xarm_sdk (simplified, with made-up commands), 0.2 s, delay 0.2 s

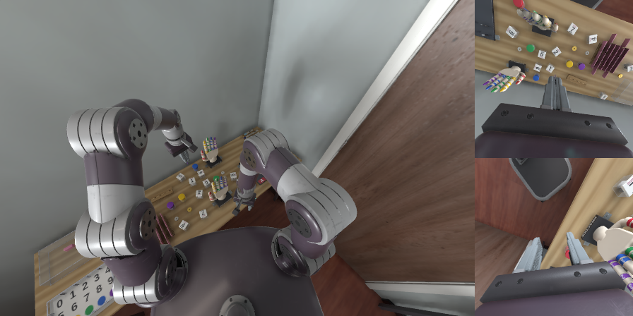R 305 -89 162, 0 0 -100, 42 91 0, 49. L 479 154 374, 2 0 -100, -57 82 -1, 1. Base. Camera 16 -11 940, 60 -9 -79, -15 -99 0
right.set_servo_cartesian([304.6, -89.2, 162.2, 180.0, -0.2, 155.2])
right.set_gripper_position(447)
left.set_servo_cartesian([478.6, 154.0, 373.9, -179.5, 0.9, -144.9])
left.set_gripper_position(8)
base.move(0.0, 0.0, 0.0)

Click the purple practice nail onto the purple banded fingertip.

right.set_servo_cartesian([304.7, -89.2, 162.2, 180.0, -0.2, 155.2])
left.set_servo_cartesian([488.8, 54.4, 364.7, -178.7, 0.2, -189.9])
left.set_gripper_position(0)
base.move(0.1, 0.0, 0.0)
